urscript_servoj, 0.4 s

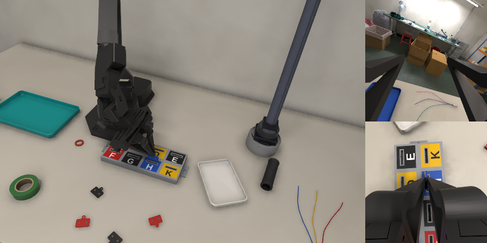R joints 24 -23 156 45 43 81, 203 -298 52, 0 53 -85, 100 0 -1, 3. L joints -2 -51 154 -27 -6 -134, 357 472 267, 99 -1 -13, 4 -94 33, 66. Camera 624 -124 565, -74 -17 -65, -30 95 9
servoj([0.4180, -0.4086, 2.7188, 0.7938, 0.7572, 1.4216]) # right
rq_move(244) # right
servoj([-0.0421, -0.8946, 2.6957, -0.4770, -0.1094, -2.3344]) # left
rq_move(0) # left

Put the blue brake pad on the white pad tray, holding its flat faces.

servoj([0.6975, -0.4033, 2.5810, 0.7376, 0.7096, 1.5553]) # right
rq_move(255) # right
